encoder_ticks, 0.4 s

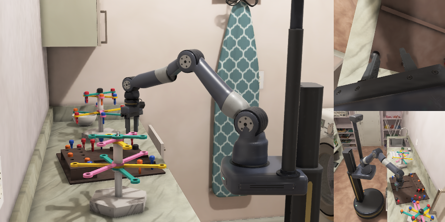R joints 32 55 51 1 74 3, 568 -310 121, 0 1 -100, 58 82 1, 48. Torso joints 594. Base. Camera 400 1821 633, 0 -98 -19, -100 0 0
2409,2674,2632,2056,2889,2086,48,594,0,0,2048

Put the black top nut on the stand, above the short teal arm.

2470,2763,2550,2052,2876,2079,48,594,0,0,2048
